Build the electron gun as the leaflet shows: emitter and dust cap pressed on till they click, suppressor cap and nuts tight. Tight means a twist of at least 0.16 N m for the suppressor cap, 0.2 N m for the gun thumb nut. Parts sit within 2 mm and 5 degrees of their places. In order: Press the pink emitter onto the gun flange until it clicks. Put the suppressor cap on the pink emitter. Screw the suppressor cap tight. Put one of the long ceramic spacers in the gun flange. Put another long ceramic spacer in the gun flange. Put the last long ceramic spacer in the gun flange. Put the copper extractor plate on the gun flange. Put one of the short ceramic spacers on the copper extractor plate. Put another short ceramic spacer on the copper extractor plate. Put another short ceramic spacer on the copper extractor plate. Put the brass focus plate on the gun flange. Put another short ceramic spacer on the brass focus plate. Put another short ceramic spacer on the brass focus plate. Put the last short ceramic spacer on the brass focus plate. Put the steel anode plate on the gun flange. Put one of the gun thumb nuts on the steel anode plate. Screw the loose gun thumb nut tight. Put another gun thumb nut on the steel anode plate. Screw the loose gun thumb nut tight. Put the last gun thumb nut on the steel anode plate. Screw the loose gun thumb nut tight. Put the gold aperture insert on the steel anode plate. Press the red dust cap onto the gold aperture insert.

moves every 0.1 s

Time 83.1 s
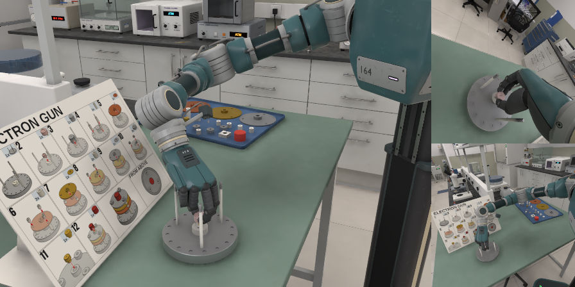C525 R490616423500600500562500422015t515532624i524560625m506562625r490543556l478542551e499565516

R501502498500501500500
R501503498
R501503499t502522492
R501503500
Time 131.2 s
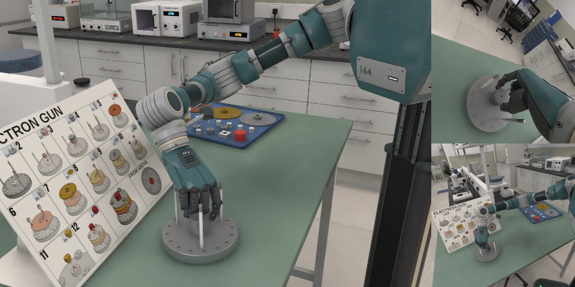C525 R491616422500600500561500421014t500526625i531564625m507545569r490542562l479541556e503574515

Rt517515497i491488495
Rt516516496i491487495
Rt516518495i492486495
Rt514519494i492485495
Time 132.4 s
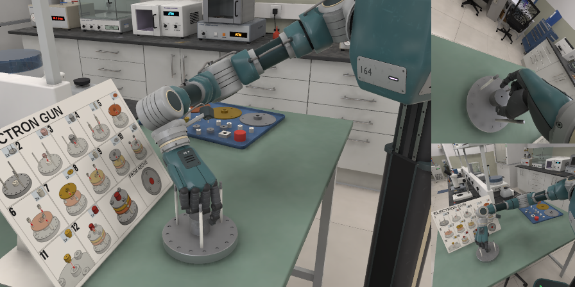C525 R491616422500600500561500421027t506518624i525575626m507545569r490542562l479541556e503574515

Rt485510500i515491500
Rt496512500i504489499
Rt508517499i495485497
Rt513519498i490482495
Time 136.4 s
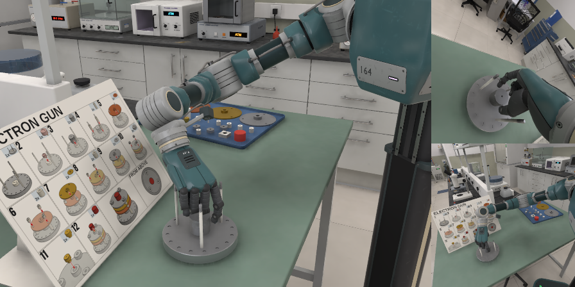C525 R491616422500600500561500421022t498522625i533571626m507545569r490542562l479541556e503574515

Rt498513500i502488499
Rt509517499i493484496
Rt513518498i490482495
Rt516513499i492487496
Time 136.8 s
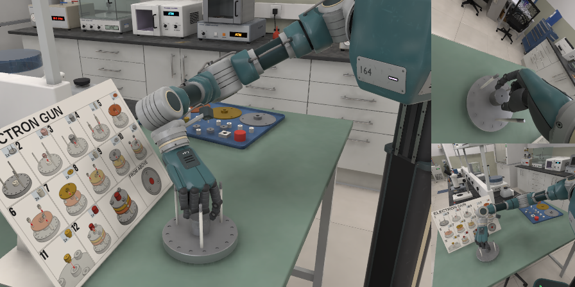C525 R490616422500600500561500421010t497529624i532563625m507545569r490542562l479541556e503574515

Ri492487496
Rt516512498i491488495
Rt516514497i490487495
Rt517515496
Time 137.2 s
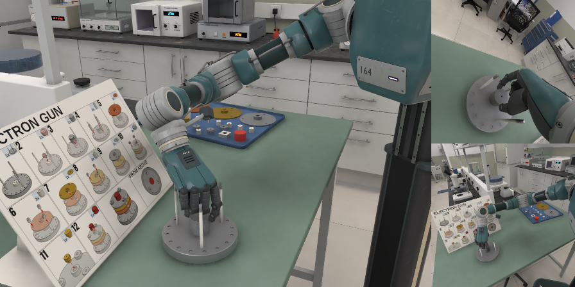C525 R491616422500600500562500421017t503524625i527567626m507545569r490542562l479541556e503574515

Rt516517495i491486494
Rt515519495i492484495
Rt514520495
Rt511520494i497482495
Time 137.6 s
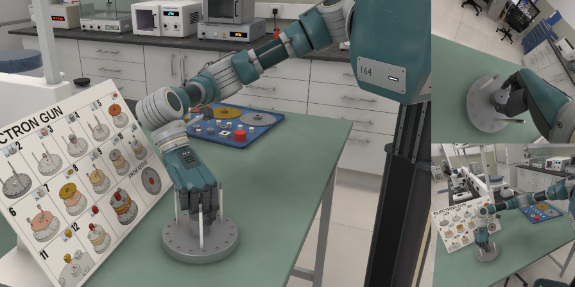C525 R491616422500600499562499421021t515522625i516571626m507545569r490542562l479541556e503574515

Rt504499499i498502500
Rt502496499i499504500
R502499500t499495500i500505500
Rt493497500i506503500
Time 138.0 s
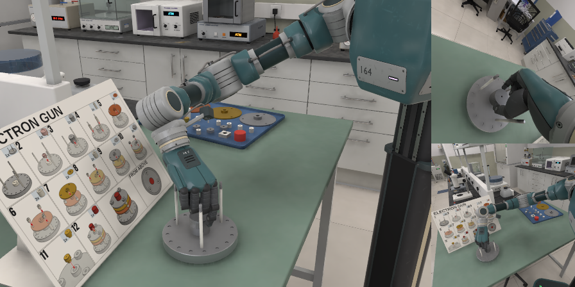C525 R491616422500600500561500421027t517518624i514575626m507545569r490542562l479541556e503574515

Rt485501500i514499500
Rt480507500i519494500
Rt483509500i516491500
Rt493511500i506489499
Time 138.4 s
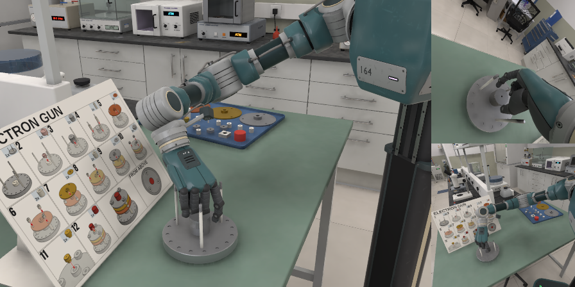C525 R491616422500600500561500421019t496523625i535569626m507545569r490542562l479541556e503574515

Rt505515499i496485497
Rt513519498i490482495
Rt516513499i492487496
Rt516512499i492488496
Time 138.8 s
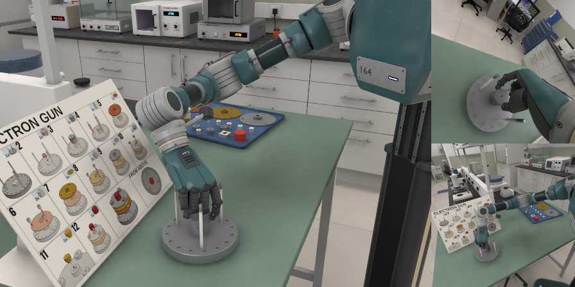C525 R490616422500600500561500421011t498528624i532563625m507545569r490542562l479541556e503574515

Rt516512499i492488496
Rt516514497i491488495
Rt516515496i491488495
Rt516517496i491487495
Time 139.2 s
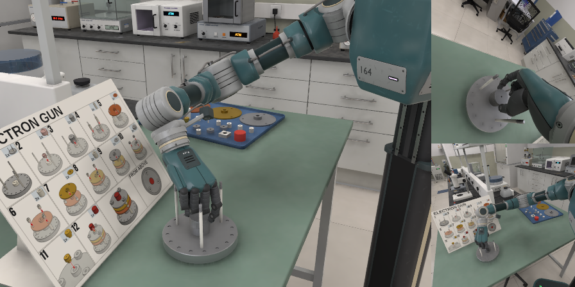C525 R491616422500600500562500421018t505523625i525567625m507545569r490542562l479541556e503574514

Rt516518495i493485495
Rt514519495i494484495
Rt512520494i496483495
Rt505500499i495502500
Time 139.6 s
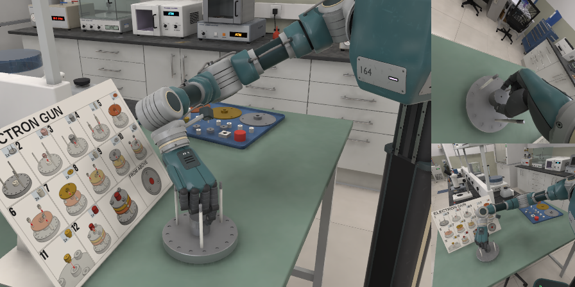C525 R491616422500600499562499421021t516521625i515570625m507545569r490542562l479541556e503574514

Rt503497499i498504500
Rt502496500i499506500
Rt497497500i503504500
Rt489500500i511501500
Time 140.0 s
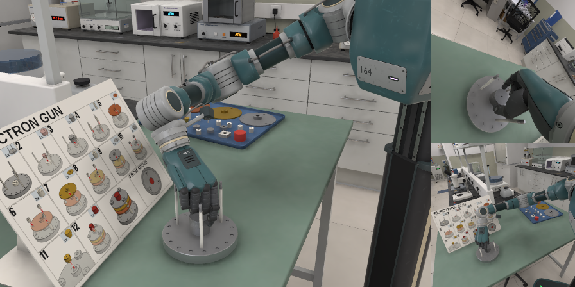C525 R491616422500600500561500421028t516518624i516576625m507545569r490542562l479541556e503574515

Rt481505500i517495500
Rt480508500i518492500
Rt489510500i511491500
Rt501513500i500488499
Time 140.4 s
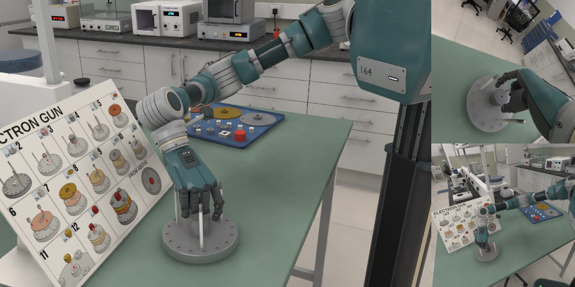C525 R491616422500600500561500421016t495525625i535568626m507545569r490542562l479541556e503574515

Rt511518499i492483496
Rt513519498i490482495
Rt515513499i492487496
Rt516513499
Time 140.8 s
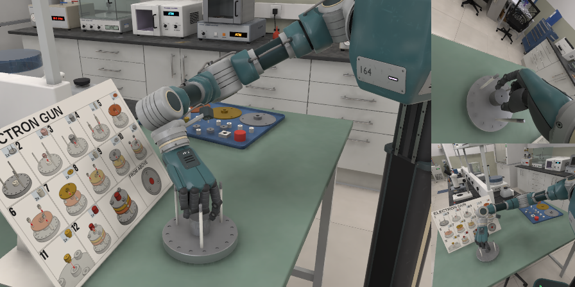C525 R490616422500600500561500421012t498527625i532564625m507545569r490542562l479541556e503574515

Rt516513498i491488495
Rt517515497i491487495
Rt517516495i490487494
Rt517518495i491486495
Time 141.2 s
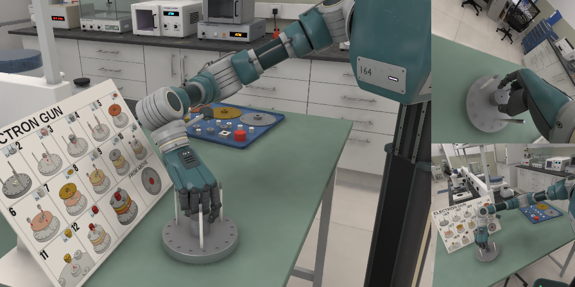C525 R491616422500600500562500421019t506523625i524568626m507545569r490542562l479541556e503574514

Rt516519495i493484495
Rt513520495i495483495
Rt511521494
Rt504499499i497503499
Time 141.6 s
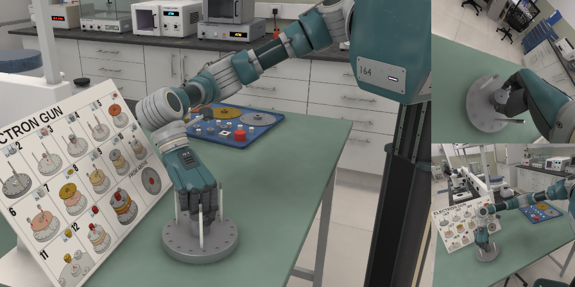C525 R490617422500600500562500421021t516522625i515571625m507545569r490542562l479541556e503574514

Rt502496499i498505500
Rt499496500i501505500
Rt492498500i507502500
Rt484502500i516498500
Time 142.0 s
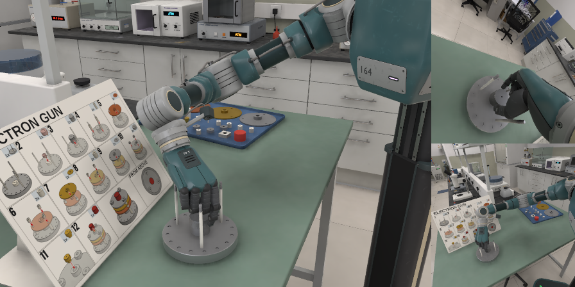C525 R491616422500600500561500421028t513518624i518576625m507545569r490542562l479541556e503574515

Rt480507500i519493500
Rt485509500i515491500
Rt496512500i504489499
Rt507516499i494485497
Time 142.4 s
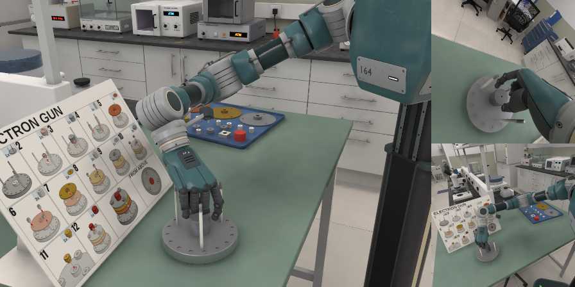C525 R491616422500600500561500421013t496527625i534565625m507545569r490542562l479541556e503574515

Rt513519498i490482495
Rt516513499i492487496
R502500499i492488496
Rt516513498i491488495
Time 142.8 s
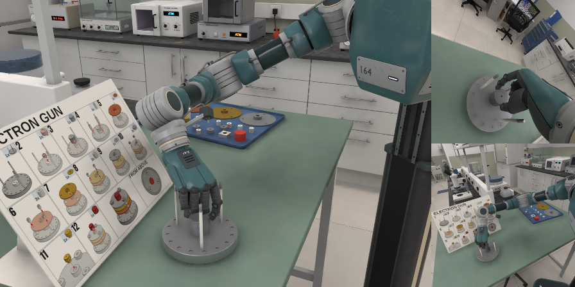C525 R491616422500600500561500421014t500526625i531563625m507545569r490542562l479541556e503574515

Rt516514497i491488495
Rt516516496i491488495
Rt515517495i491487495
Rt514519495i492485495
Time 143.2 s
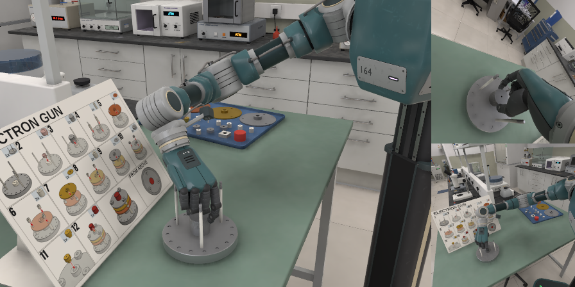C525 R491616422500600500562500421020t510522625i522569625m507545569r490542562l479541556e503574514

Rt513520494i494484495
Ri496483495
Rt503500499i496502500
Rt500497499i498505500
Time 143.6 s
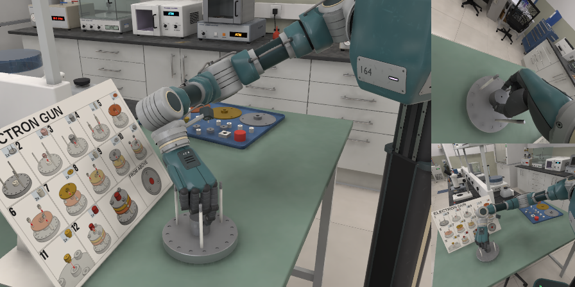C525 R491616422500600499562499421022t519521625i514571625m507545569r490542562l479541556e503574514

Rt498495499i500506500
Rt493497500i504504500
Rt486500500i512500500
Rt480506500i518495500
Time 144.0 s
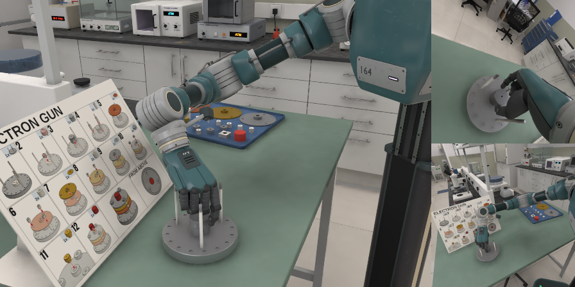C525 R491616422500600500561500421027t509518624i522575625m507545569r490542562l479541556e503575515

Rt482509500i518492500
Rt491511500i509490500
Rt503514500i498486498
Rt512518499i491482496
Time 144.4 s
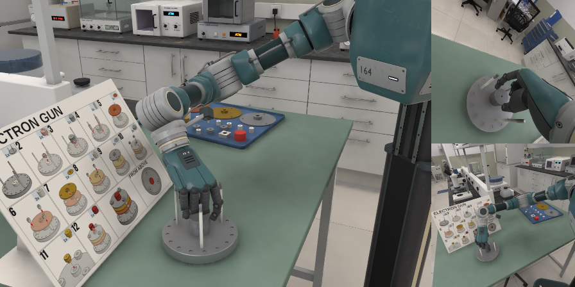C525 R490616422500600500561500421012t496528624i533564625m507545569r490542562l479541556e503574515

Rt516514500i491486496
Rt516513499
Rt516513499i491487496
Rt516514497
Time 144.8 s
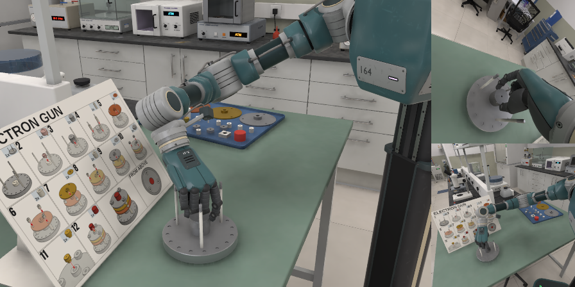C525 R491616422500600500561500421015t502525625i530565626m507545569r490542562l479541556e503574515

Rt515516496i491487495
Rt516517495i491486494
Rt515518494i491486494
Rt513520494i492484494
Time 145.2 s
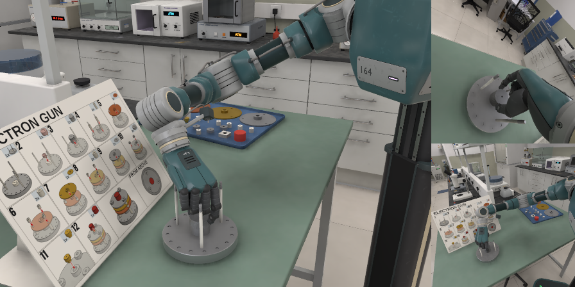C525 R491617422500600500562499421021t513521625i521569625m507545569r490542562l479541556e503575514

Rt510521494i494483495
Rt503500499i495502500
Rt500498499i498504500
Rt498495499i499505500
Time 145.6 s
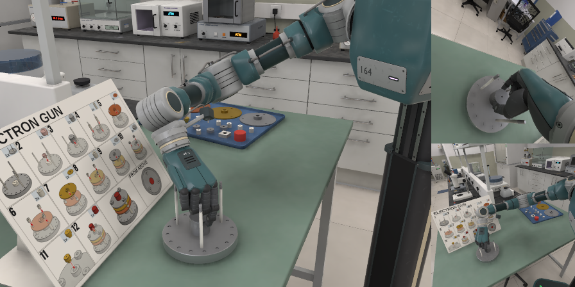C525 R491616422500600499562499421025t519520624i514573625m507545569r490542562l479541556e503575514

Rt496497500i502504500
Rt489499500i509501500
Rt482504500i517497500
Rt480508500i519492500
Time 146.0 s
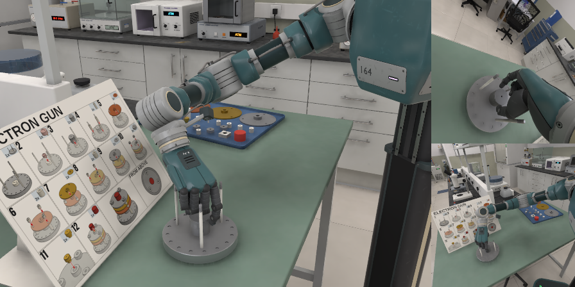C525 R491616422500600500561500421025t505519624i527574625m507545569r490542562l479541556e503574514

Rt487510500i513491500
Rt498512500i502488499
Rt509517500i493484497
Rt513519498i490482495
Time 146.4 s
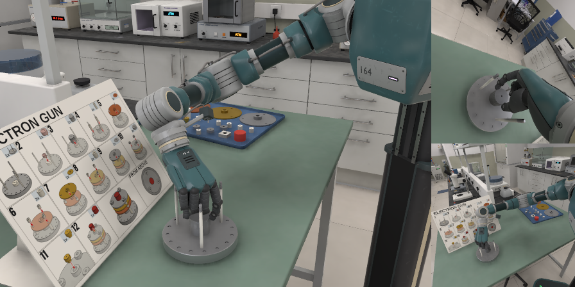C525 R490616422500600500561500421010t497529624i533563625m507545569r490542562l479541556e503574515

Rt516513500i492487496
Rt516512499i492488496
Rt517512498i491488495
Rt517514497i491488495
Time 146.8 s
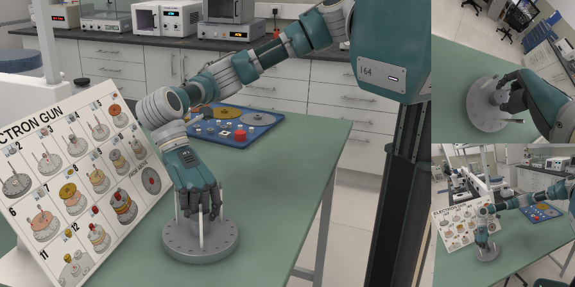C525 R491616422500600500562500421015t501525625i529565625m507545569r490542562l479541556e503574514

Rt517515496i491487495
Rt516517495i491486495
Rt515518495i492485495
Rt514520494i494484495
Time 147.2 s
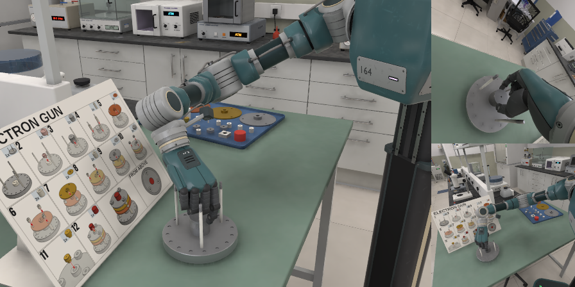C525 R491616422500600499562499421021t512522625i519569625m507545569r490542562l479541556e503574514

Ri497483495
Rt504499499i497503500
Rt501496500i498506500
Rt500495500i500506500
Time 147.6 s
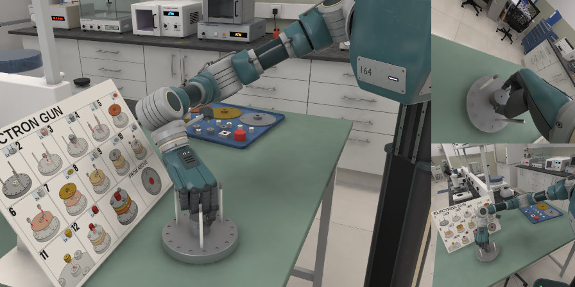C525 R491616422500600500562499421025t517520624i514574625m507545569r490542562l479541556e503574515

Rt494497500i506503500
Rt486501500i514498500
Rt480506500i519493500
Rt482509500i516492500
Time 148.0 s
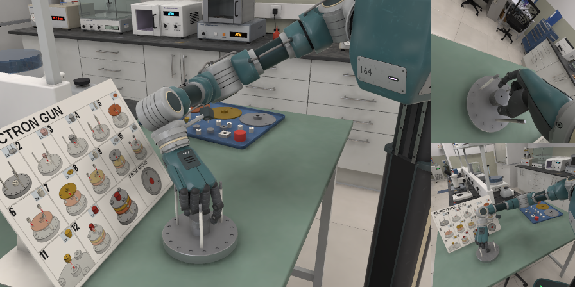C525 R491616422500600500561500421023t501520625i531572626m507545569r490542562l479541556e503575515

Rt493511500i506490499
Rt505516500i496486498
Rt513519498i490482495
Rt516514499i492487496
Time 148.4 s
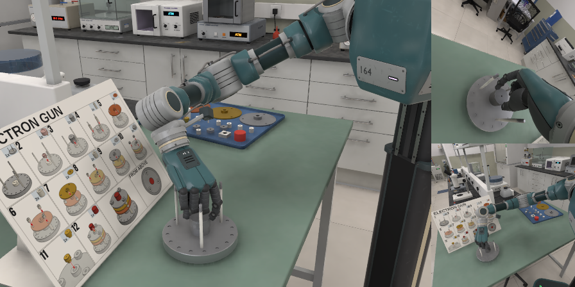C525 R490616422500600500561500421010t497529625i532563625m507545569r490542562l479541556e503574515

Rt516512499
Rt516512499i492488496
Rt516514497i491488495
Rt517515496i491488495
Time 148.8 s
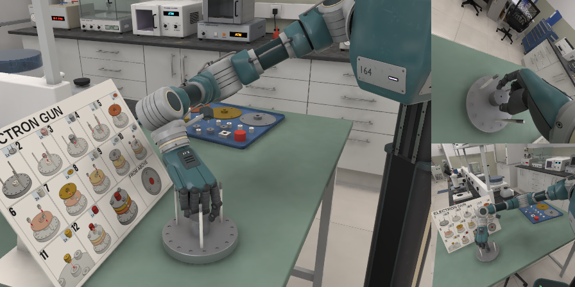C525 R491616422500600500562500421016t502524625i527566625m507545569r490542562l479541556e503574514

Rt516517495i491487495
Rt516518495i492486495
Rt514519495i493484495
Rt512520494
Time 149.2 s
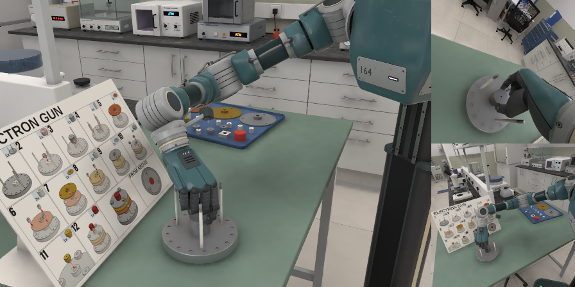C525 R491616422500600499562499421021t514522625i516570625m507545569r490542562l479541556e503574514

Rt505500499i497502500
Rt502497499i498505500
Rt501496500i499506500
Rt497497500i503504500
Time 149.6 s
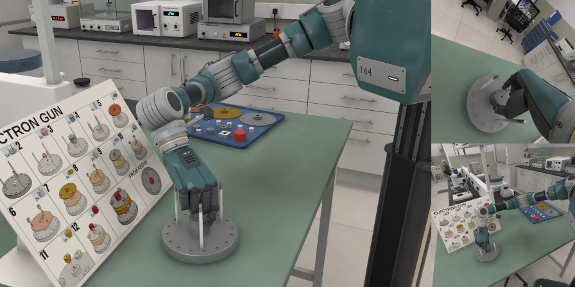C525 R491616422500600500562500421027t517519624i514575625m507545569r490542562l479541556e503575515

R501500499t489499500i511501500
Rt482504500i518495500
Rt480508500i518492500
Rt488510500i510490500
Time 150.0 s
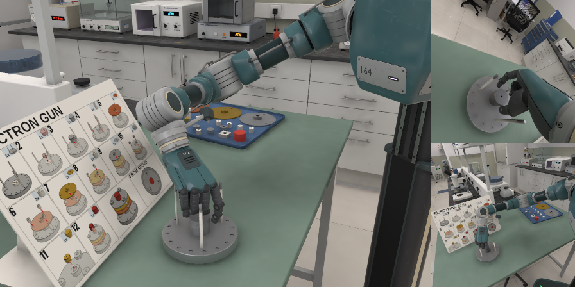C525 R491617422500600500561500421021t497522625i533570625m507545569r490542562l479541556e503575514

Rt500514500i500487499
Rt511518499i492483496
Rt514519498i491483495
Rt516513499i492487496
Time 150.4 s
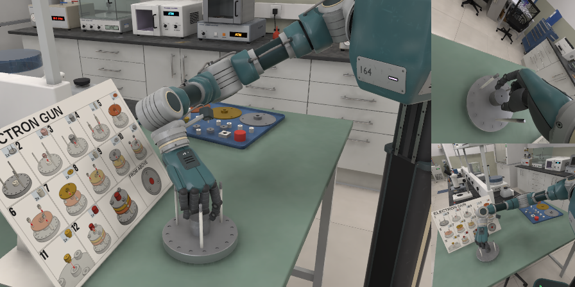C525 R490616422500600500561500421011t498528625i533563625m507545569r490542562l479541556e503574514

Rt516513499i492488496
Rt517513498i491488495
Rt516514497i490488495
Rt517516495i490487494
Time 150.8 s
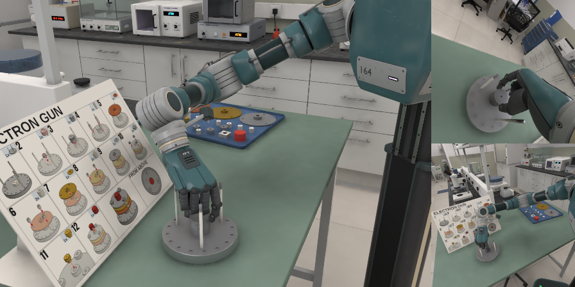C525 R491616422500600500562500421018t503523625i527567626m507545569r490542562l479541556e503574514

Rt517518495i491486495
Rt515519495i493484495
Rt513520494i495483495
Rt510521494
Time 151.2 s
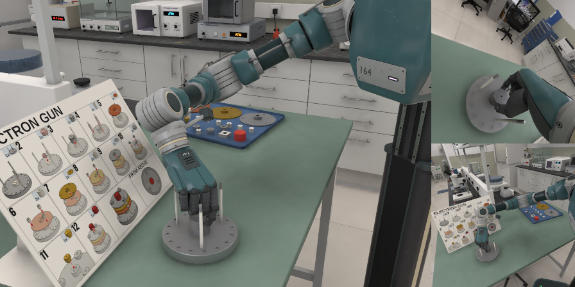C525 R490617422500600500562500421022t515521625i515570625m507545569r490542562l479541556e503575514

Rt503499499i497503500
Rt502496500i499506500
Rt499496500i501505500
Rt493498500i508502500
